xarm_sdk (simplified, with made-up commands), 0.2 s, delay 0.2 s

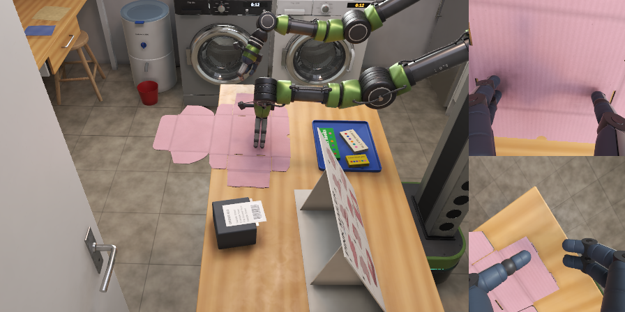R 808 -159 59, 20 -5 -98, -46 -89 -5, 40, tips 0 -29 129, 12 28 130, -12 28 130. L 749 136 24, 5 0 -100, -2 -100 0, 126, tips 0 75 145, 12 -74 147, -12 -74 147. Base. Camera 794 1318 1025, 3 -72 -69, -100 -4 0
right.set_servo_cartesian([808.1, -159.0, 58.6, -177.1, -11.7, -27.9])
right.set_gripper_position(267)
right.move_thumb(0.0, -29.1, 129.5)
right.move_index(11.5, 27.5, 130.5)
right.move_middle(-11.5, 27.5, 130.5)
left.set_servo_cartesian([748.9, 135.9, 23.6, -179.8, -2.9, -1.4])
left.set_gripper_position(850)
left.move_thumb(0.0, 75.2, 145.4)
left.move_index(11.5, -74.1, 146.5)
left.move_middle(-11.5, -74.1, 146.5)
base.move(0.0, 0.0, 0.0)

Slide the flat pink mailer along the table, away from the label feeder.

right.set_servo_cartesian([808.2, -158.9, 58.3, -177.0, -11.8, -27.9])
right.set_gripper_position(265)
right.move_thumb(0.0, -28.7, 129.4)
right.move_index(11.5, 27.7, 130.4)
right.move_middle(-11.5, 27.7, 130.4)
left.set_servo_cartesian([748.6, 135.8, 14.1, -179.8, -3.0, -1.4])
base.move(0.1, 0.1, 0.0)
